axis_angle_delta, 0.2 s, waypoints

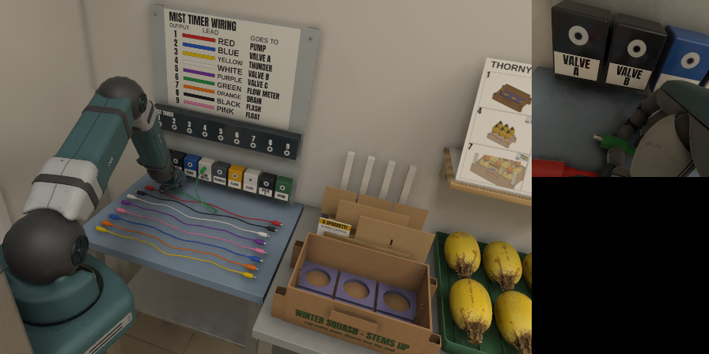R 663 313 -4, 5 45 -89, 99 -11 0, 1, tips 19 34 106, 19 57 107, 6 44 69. Camera -190 -500 779, 76 39 -52, 50 -86 9

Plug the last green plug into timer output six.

position: -3.4 -0.7 3.3; rotation: 0.04 0.04 -1.00 0.5; gripper: 0.0; thumb: 0.0 0.8 -0.4; index: 0.1 -0.8 -0.3; middle: 0.0 0.0 -0.4
